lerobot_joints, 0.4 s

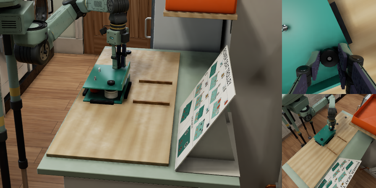R joints -71 104 65 126 63 101 154, 567 26 96, 0 0 -100, 57 82 0, 27. Torso joints 619. Base. Camera 617 -1783 796, 2 91 -42, 100 -2 2
{"j1.pos": -71.3, "j2.pos": 104.1, "j3.pos": 65.1, "j4.pos": 126.2, "j5.pos": 63.5, "j6.pos": 100.6, "j7.pos": 153.8, "grip.pos": 23, "t1.pos": 619.2, "forward.pos": 0.0, "left.pos": 0.0, "turn_left.pos": 0.0}

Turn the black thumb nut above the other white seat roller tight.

{"j1.pos": -74.2, "j2.pos": 110.8, "j3.pos": 67.8, "j4.pos": 126.1, "j5.pos": 60.2, "j6.pos": 94.3, "j7.pos": 116.4, "grip.pos": 35, "t1.pos": 618.5, "forward.pos": -0.1, "left.pos": -0.1, "turn_left.pos": 0.0}
